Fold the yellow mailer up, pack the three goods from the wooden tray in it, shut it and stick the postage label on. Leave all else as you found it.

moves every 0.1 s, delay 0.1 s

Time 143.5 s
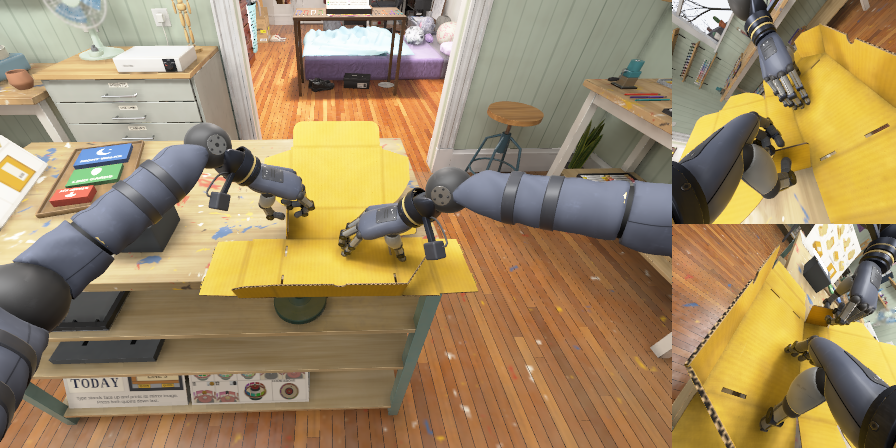C542 R520624364501598521401498514096t515487623i521606624m504609625r487607622l472602604e603557307 L476612377503598521401506486008t518470607i518437608m506457574r490460566l479461559e408581303 E499542

Rt505507502m501494502
Ri500499500 Lt500495500i500505500
Rm501493502 Lm500500499
Li501506500
Rt505508503m501493502 Lt500502499i501506499
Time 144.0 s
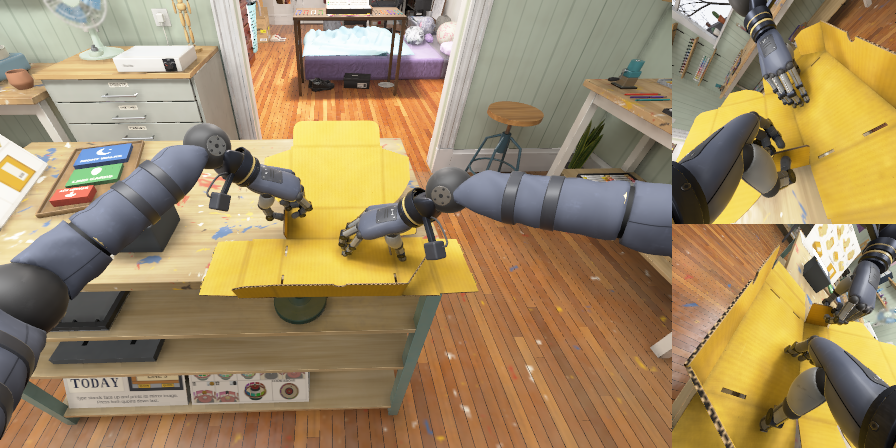C542 R520624364501598521401498514096t515486622i521605624m504608625r487607622l472602603e603557307 L475612377502598520401505485004t517467607i518440608m506457575r490460566l479461559e408581303 E499542

Rm502493502 Li501506500
Rt505509503m502492502 Li500505499
Ri501502500 Lt500495498i500503498
Rt505509503 Lt501486494i502510493m500500498r500500497l500500498
Ri501502499 Lt503478488i504516487m500500497
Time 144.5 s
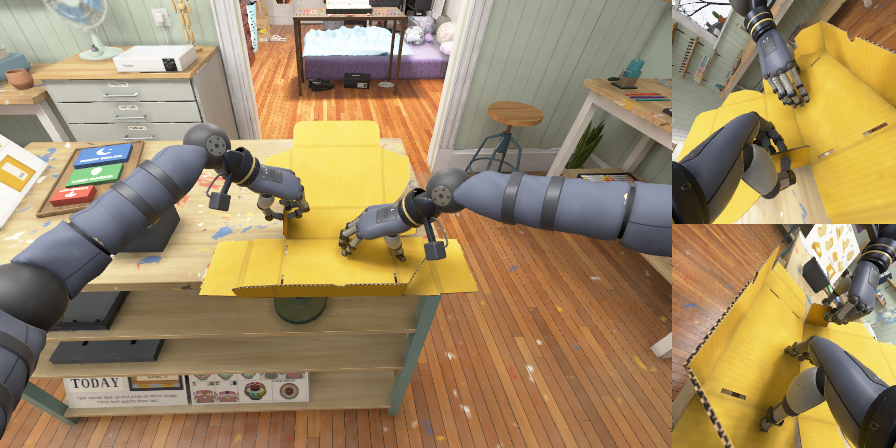C542 R520624364501598521401498514096t515487623i521605625m504608625r487607622l472602603e604557307 L475612377502598520401505485001t517468606i519448607m506457574r490460566l479461559e408581303 E499542

Rt505509503m501491502 Lt503477485i504517487m500500497r500500497l501500497
Ri500501500 Lt503477485m500500497r500500497
Rt505509503 Lt503475484i504519486m500500497r500500497l501499498
Rm501490502 Lm500500497r500500497l500500498
Lt504476483i505519485m500500497r500500497l500500498
